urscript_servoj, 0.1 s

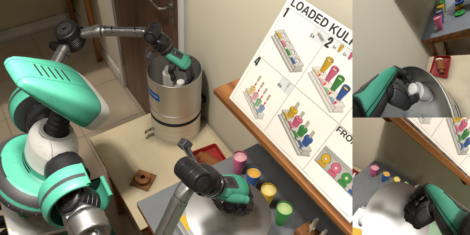R joints 141 90 -67 104 -92 105 -159, 456 -460 1024, 0 0 -100, 99 -16 0, 25, tips 15 26 124, 21 66 125, 4 67 125, -12 61 122, -28 63 109. L joints 140 49 -100 93 107 -61 1, 637 133 892, 0 0 -100, -72 69 0, 22, tips 20 -28 124, 24 -67 125, 6 -63 125, -10 -41 58, -21 -40 53. Torso joints 60. Base. Camera 113 -866 1887, 31 61 -73, 88 -47 -2
servoj([2.4676, 1.5676, -1.1622, 1.8226, -1.6056, 1.8299, -2.7735]) # right
rq_move(187) # right
set_thumb([0.015, 0.026, 0.124]) # right
set_index([0.021, 0.066, 0.125]) # right
set_middle([0.004, 0.067, 0.125]) # right
set_ring([-0.012, 0.061, 0.122]) # right
set_little([-0.028, 0.063, 0.109]) # right
servoj([2.4372, 0.8489, -1.7516, 1.6263, 1.8676, -1.0692, 0.0133]) # left
rq_move(196) # left
set_thumb([0.020, -0.028, 0.124]) # left
set_index([0.024, -0.067, 0.125]) # left
set_middle([0.006, -0.063, 0.125]) # left
set_ring([-0.010, -0.041, 0.058]) # left
set_little([-0.021, -0.040, 0.053]) # left
set_torso([0.060])
set_base([0.000, 0.000, 0.0000])

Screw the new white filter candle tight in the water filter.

servoj([2.4685, 1.5697, -1.1612, 1.8236, -1.6046, 1.8309, -2.7744]) # right
rq_move(229) # right
set_thumb([0.017, 0.048, 0.117]) # right
set_index([0.020, 0.054, 0.122]) # right
set_middle([0.004, 0.055, 0.120]) # right
servoj([2.3643, 0.8246, -1.6727, 1.5346, 1.9996, -1.1362, -0.2935]) # left
rq_move(236) # left
set_thumb([0.017, -0.059, 0.111]) # left
set_index([0.021, -0.049, 0.119]) # left
set_middle([0.006, -0.050, 0.119]) # left
set_ring([-0.010, -0.042, 0.057]) # left
set_little([-0.021, -0.041, 0.051]) # left
set_base([0.000, 0.000, 0.0001])
